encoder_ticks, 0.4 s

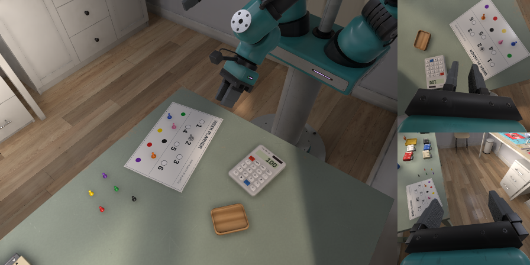R joints -10 8 141 33 -46 130, 501 -287 296, 93 -13 -34, -6 -98 20, 94. L joints -18 38 104 92 -27 65, 637 63 172, 65 0 -76, -32 -91 -27, 24. Camera 1040 419 710, -40 -47 -79, -73 68 -4
1932,2140,3648,2428,1520,3523,94,1838,2482,3235,3093,1739,2790,24

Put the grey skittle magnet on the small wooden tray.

1932,2140,3649,2426,1520,3524,94,1875,2610,3092,3417,1761,2521,24
